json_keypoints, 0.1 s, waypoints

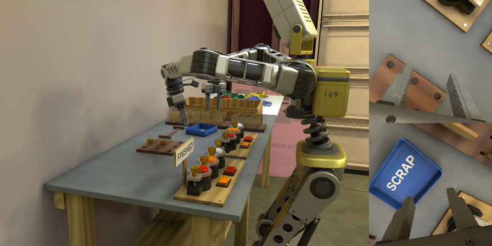R 426 -247 127, 0 0 -100, -78 -63 0, 46. L 464 90 124, -26 -11 -96, -38 93 0, 50. Base. Camera 65 1339 417, 30 -93 -22, -95 -31 0
{"right": {"points": [425.9, -247.2, 246.8, 451.9, -226.2, 126.9, 400.5, -267.9, 126.7]}, "left": {"points": [495.6, 102.6, 239.1, 451.1, 122.2, 124.0, 477.4, 57.7, 123.9]}, "base": [0.0, 0.0, 0.000]}

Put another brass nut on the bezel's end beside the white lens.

{"right": {"points": [426.1, -247.2, 246.7, 451.8, -226.1, 126.8, 400.6, -268.0, 126.7]}, "left": {"points": [535.5, 118.2, 222.2, 481.2, 114.2, 109.7, 530.1, 64.6, 109.5]}, "base": [0.4, 0.1, 0.000]}
